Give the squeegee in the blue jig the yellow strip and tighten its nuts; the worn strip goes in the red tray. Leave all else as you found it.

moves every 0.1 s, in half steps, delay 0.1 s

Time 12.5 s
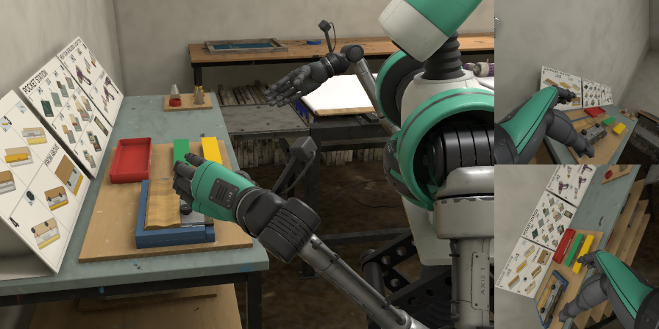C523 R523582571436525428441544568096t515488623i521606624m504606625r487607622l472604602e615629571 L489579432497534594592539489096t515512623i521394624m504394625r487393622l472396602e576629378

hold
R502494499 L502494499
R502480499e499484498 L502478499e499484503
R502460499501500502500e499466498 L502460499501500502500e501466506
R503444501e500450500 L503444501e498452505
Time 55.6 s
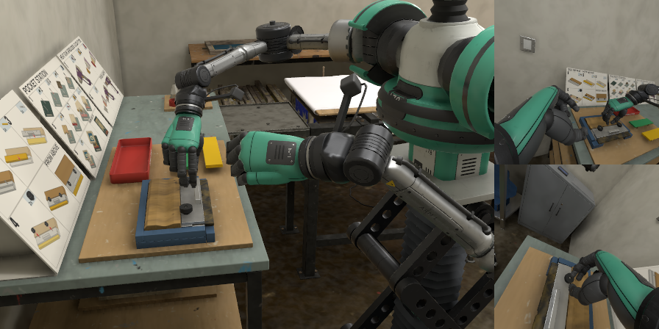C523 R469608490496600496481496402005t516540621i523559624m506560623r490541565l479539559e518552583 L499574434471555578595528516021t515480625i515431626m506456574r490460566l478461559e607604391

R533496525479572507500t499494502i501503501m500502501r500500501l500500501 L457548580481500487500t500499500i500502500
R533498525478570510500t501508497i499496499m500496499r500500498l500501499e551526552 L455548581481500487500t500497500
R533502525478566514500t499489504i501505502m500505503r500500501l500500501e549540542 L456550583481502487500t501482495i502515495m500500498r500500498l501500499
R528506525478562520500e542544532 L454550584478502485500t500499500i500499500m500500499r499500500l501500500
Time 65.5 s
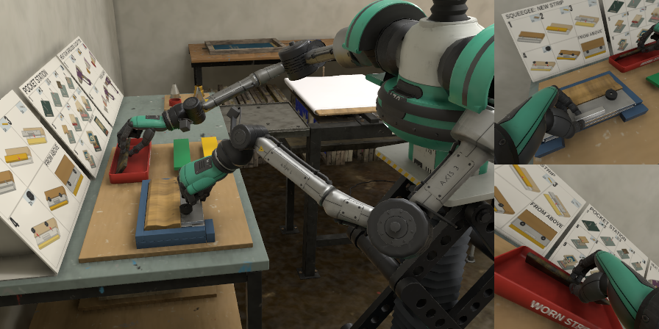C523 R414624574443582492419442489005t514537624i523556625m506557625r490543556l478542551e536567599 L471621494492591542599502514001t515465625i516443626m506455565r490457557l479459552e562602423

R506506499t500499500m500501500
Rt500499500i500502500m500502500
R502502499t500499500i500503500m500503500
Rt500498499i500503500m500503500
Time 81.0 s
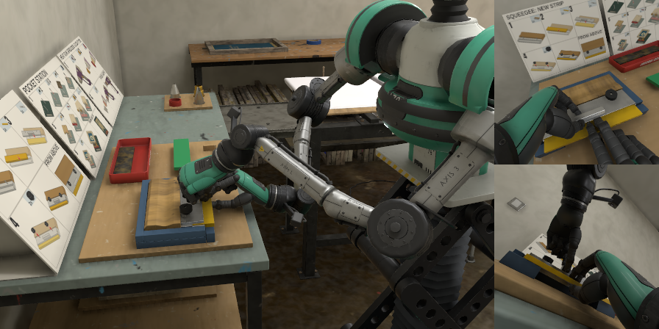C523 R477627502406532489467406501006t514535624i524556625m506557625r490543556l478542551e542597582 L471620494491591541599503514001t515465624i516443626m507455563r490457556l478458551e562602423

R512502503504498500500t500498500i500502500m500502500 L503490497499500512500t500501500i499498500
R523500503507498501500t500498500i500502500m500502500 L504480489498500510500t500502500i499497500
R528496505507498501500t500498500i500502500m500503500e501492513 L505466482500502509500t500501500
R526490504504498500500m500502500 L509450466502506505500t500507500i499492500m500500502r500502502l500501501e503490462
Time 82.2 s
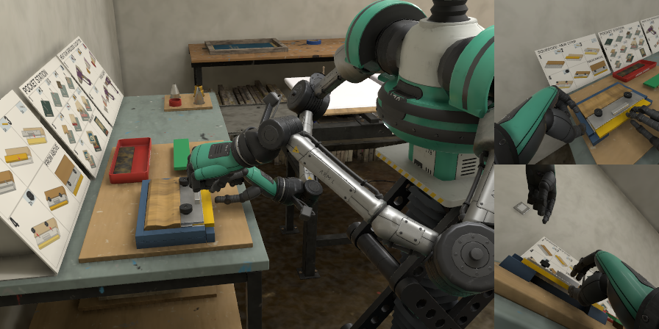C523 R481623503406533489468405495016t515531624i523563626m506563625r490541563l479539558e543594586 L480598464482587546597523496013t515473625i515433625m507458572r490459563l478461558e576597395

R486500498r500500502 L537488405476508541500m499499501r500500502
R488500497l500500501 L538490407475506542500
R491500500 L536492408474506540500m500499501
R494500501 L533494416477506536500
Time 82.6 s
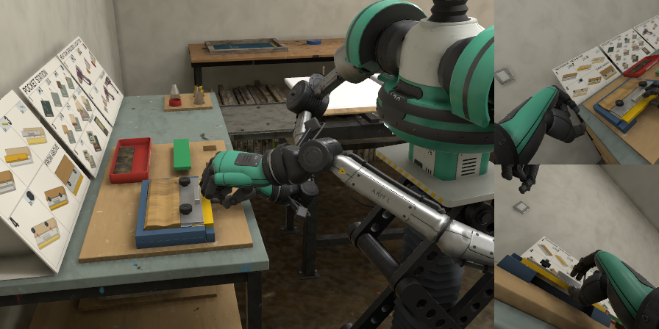C523 R479623502406533489468405495017t514531624i523563626m506563625r490540566l478539559e542594585 L487595445460585534587547485013t515473625i515433625m506457573r490459565l479461559e595592381

Rt501500501 L528494429481506532500
L519496448486504523500
L512498467489502516500
L504500483
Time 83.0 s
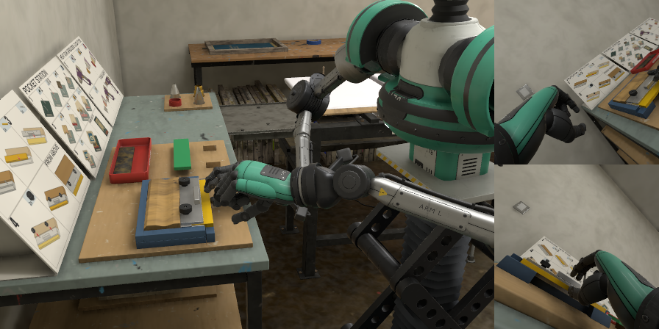C523 R479623502406533488468405495017t514531625i523563626m506563625r490540566l478539560e542594585 L492593429441577523573563475013t515473625i515433625m507457574r490459565l479461559e612581373

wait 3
Rt502500500
hold
R500498500t502495500i500505500m500505500
R507494501t502487499i500510500m500510500
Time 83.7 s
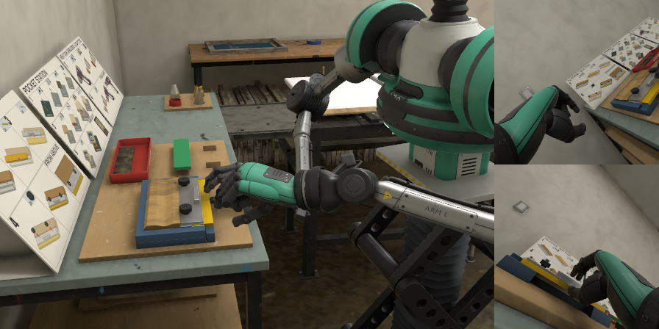C523 R479623502406533489468406495017t515531625i523563626m506563625r490540566l478539560e542594585 L492594428440577522572564474013t515473625i515433625m507457574r490459565l479461559e614580372

R519484503501500497500t501487499
R530472504500498491500t499493500
R529460502502498479500t499499500m500502500
R516454502506496464500
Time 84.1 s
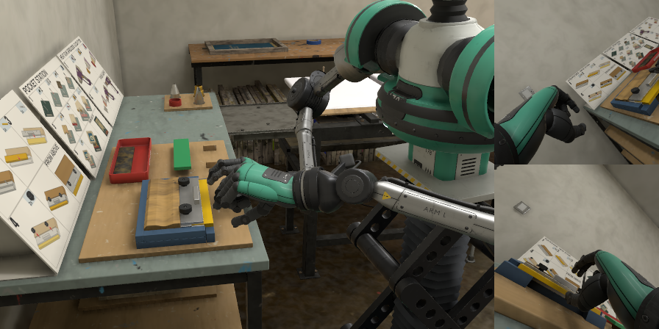C523 R482619503408537488464407495039t516519624i523573626m506573625r490540566l478539560e543592588 L492594428440577522572564474013t515473625i515433625m507457574r490459565l479461559e614580372

R499452498510490452500
R489456494513484446500e486430543
R483462490517476444500e483422540
R478470485520468445500e483418536
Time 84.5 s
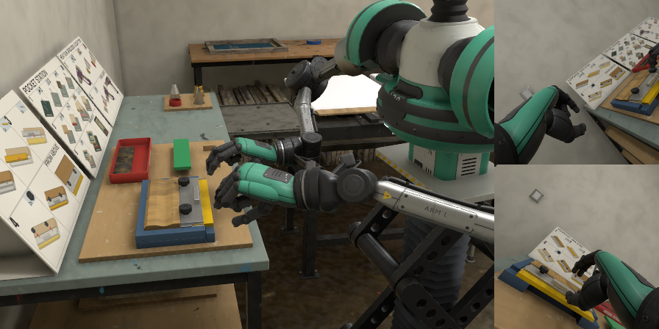C523 R483613502422562487440421487038t516520624i523573626m506573625r490540566l478539560e542582595 L492594428440577522572564474013t515473625i515433625m507457574r490459565l479461559e614580372

R476476484522462445500
R473476483521460447500
R472480482520458452500
R470484481523452457500
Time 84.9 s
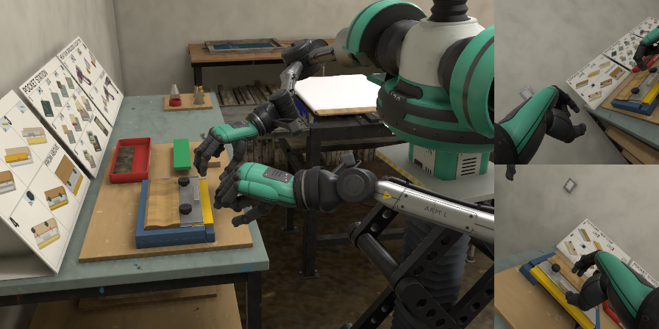C523 R479608499459590483421456457038t515520624i523573626m506573625r490540566l478539560e538568601 L492594428440577522572564474013t515473625i515433625m507457574r490459565l479461559e614580372

R468488477524442465500
R465492474524432474500
R464498472522426481500
R464502472520422487500
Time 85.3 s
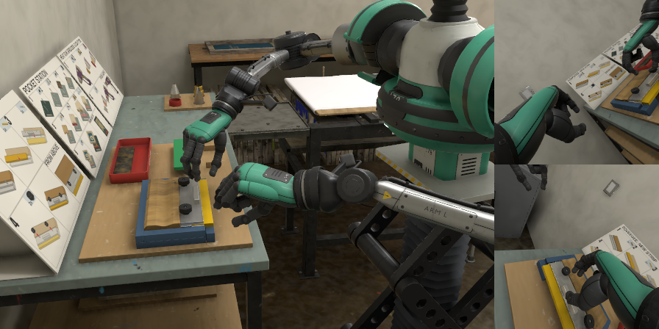C523 R474607494487598489440483422038t515520624i523573626m506573625r490540566l478539560e531560597 L492594428440577522572564474013t515473625i515433625m507457574r490459565l479461559e614580372

R466504471519418489500
R470506472518414492500
R477508473515408494500
R485512476509402496500
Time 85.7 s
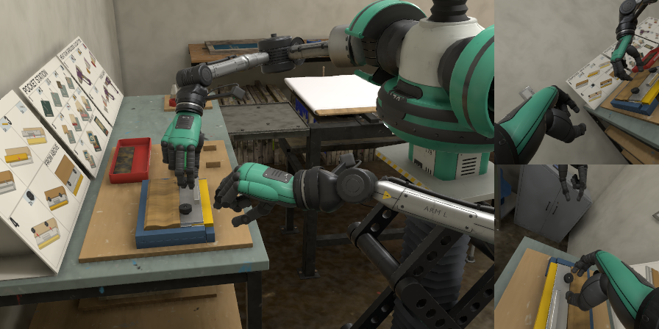C523 R468608489498600498491498400038t515520624i523573626m506573625r490540566l478539560e520560583 L492594428440577522572564474013t515473625i515433625m507457574r490459565l479461559e614580372

R491516480504398498500
R492518482501394502500
R493520484501394502500e473490368
R494526485501400502500e480482360
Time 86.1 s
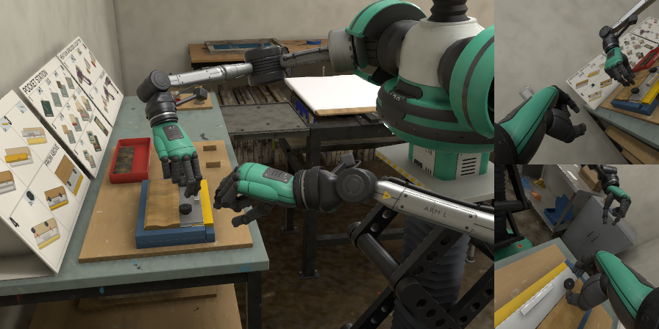C523 R466611485500600500559500419038t515520624i523573626m506573625r490540566l478539560e511563561 L492594428440577522572564474013t515473625i515433625m507457574r490459565l479461559e614580372

R495532489501410502500t500502500i500498500m500498500
R497538493501430502500t500509499i500495499m500496499r500500499l500500499
R498538496503454501500t500502500i500497500m500498500r499500500l501500500
R499530503503478503500t499504500i500495500m500495500
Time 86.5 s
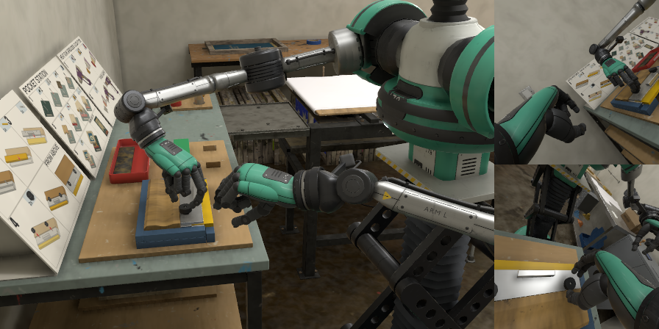C523 R466617482501600499593499463031t515524624i523570625m506571625r490540566l478539559e509560535 L492594428440577522572564474013t515473625i515433625m507457574r490459565l479461559e614580372

R499518503t499502501
Ri500495500m500495500
Rt500504500i500496500m500496500r501500500
Rt501507498i500496499m500497499
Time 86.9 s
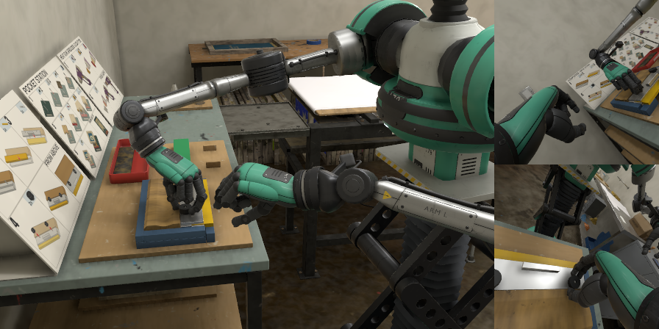C523 R466620483500600500595500469025t515526625i523566626m506567625r489540566l479539560e510561529 L492594428440577522572564474013t515473625i515433625m507457574r490459565l479461559e614580372

Rt503524492i498488496m499489496r500500497l500501498
Rt504535484i497482493m499483492l500500497
R498500501500516500500t504535484i497482493m499483492r500500497
R501500502500542500500i498481493r500500497l501500497
